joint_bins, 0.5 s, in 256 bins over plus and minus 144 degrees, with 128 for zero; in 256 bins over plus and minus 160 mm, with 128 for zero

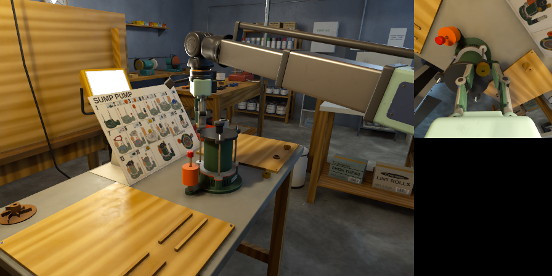R joints 15 99 167 167 0 -99 -59, 808 -199 184, 0 0 -100, 70 -72 0, 37. Torso joints 666. Base. Camera 372 487 406, 49 -81 -32, -86 -52 2

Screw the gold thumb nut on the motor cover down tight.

128 128 128 128 128 128 75 99 128 128 128 128
